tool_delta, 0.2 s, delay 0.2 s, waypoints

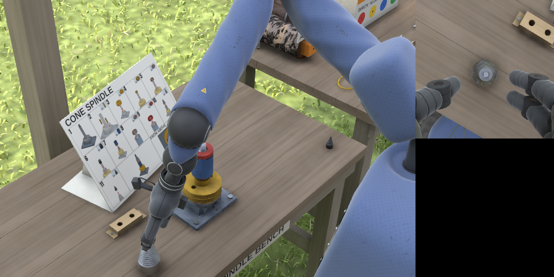R -126 1156 1081, -27 96 8, 27 0 96, 61, tips 0 -43 176, 15 41 178, -15 41 178. Base. Camera 1297, 0 62 78, 100 -1 0

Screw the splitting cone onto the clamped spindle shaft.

R510494534501483500501t500500500i500500500m500500500 B500500500
